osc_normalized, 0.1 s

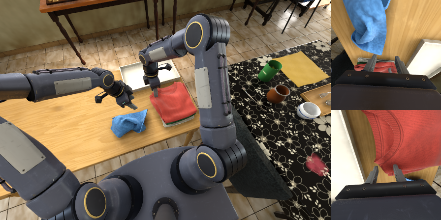R 507 -124 58, -16 0 -99, -99 -1 16, 44. L 449 2 102, 0 -34 -94, 100 1 0, 53. Base. Camera 35 -21 725, 45 -16 -88, -33 -94 0

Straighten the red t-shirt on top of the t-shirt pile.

[-0.007, 0.002, 0.003, 0.000, 0.000, 0.000, 0.37, 0.000, 0.000, 0.000, 0.000, 0.000, 0.000, 0.04, 0.000, 0.000, 0.000]
